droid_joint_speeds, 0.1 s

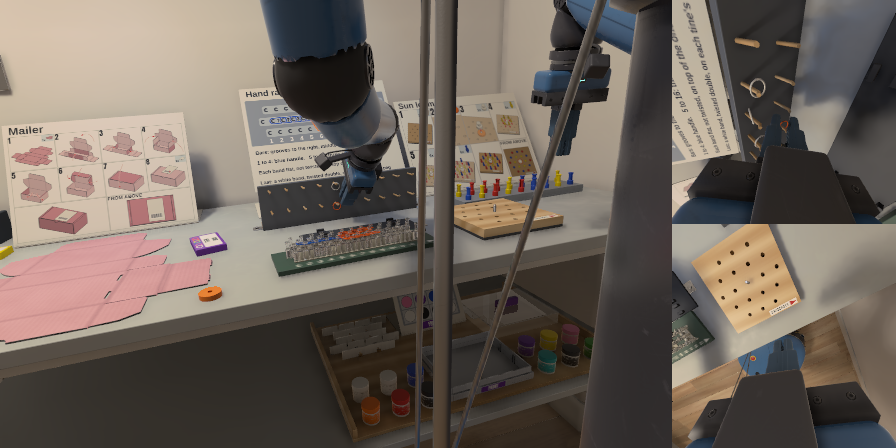R joints -5 -2 119 -1 -109 5, 435 -187 163, 14 0 -99, 0 -100 0, 2. L joints -14 11 74 -33 -55 -51, 622 182 62, 61 30 -73, -74 -12 -66, 12. Torso joints 755. Base. Camera -223 172 250, 96 4 -28, 2 -100 -8

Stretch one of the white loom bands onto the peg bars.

[0.00, 0.00, 0.00, 0.00, 0.00, 0.00, 0.94, 0.02, 0.07, -0.18, -0.03, 0.10, 0.05, 0.87, 0.000, 0.000, 0.000, 0.00]
